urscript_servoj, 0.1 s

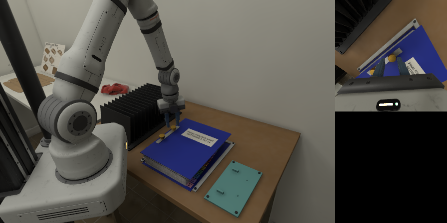R joints -43 35 125 -1 20 127, 366 287 93, 0 -1 -100, 99 13 0, 34. Torso joints 583. Base. Camera 275 -510 609, 8 87 -49, 99 -14 -8
servoj([-0.7567, 0.6086, 2.1865, -0.0158, 0.3553, 2.2131])
rq_move(176)
set_torso([0.583])
set_base([0.000, 0.000, 0.0000])

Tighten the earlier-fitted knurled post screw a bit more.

servoj([-0.7546, 0.5902, 2.1959, -0.0064, 0.3678, 1.7226])
